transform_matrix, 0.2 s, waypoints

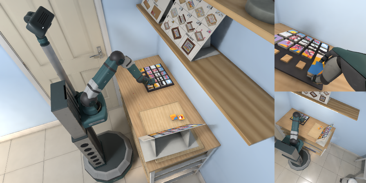R 609 207 63, 2 34 -94, 99 -13 -3, 29, tips 15 16 124, 15 77 125, 7 44 67. Base. Camera 178 -784 1227, 19 62 -76, 93 -35 -6
matrix: 0.131 0.991 0.018 0.609 0.931 -0.129 0.341 0.207 0.341 -0.028 -0.940 0.063; gripper: 0.029; thumb: 0.015 0.016 0.124; index: 0.015 0.077 0.125; middle: 0.007 0.044 0.067
base: 0.000 0.000 0.000

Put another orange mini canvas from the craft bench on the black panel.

matrix: 0.085 0.996 -0.006 0.615 0.920 -0.076 0.385 0.280 0.383 -0.038 -0.923 0.063; gripper: 0.015; thumb: 0.015 0.021 0.124; index: 0.016 0.072 0.125
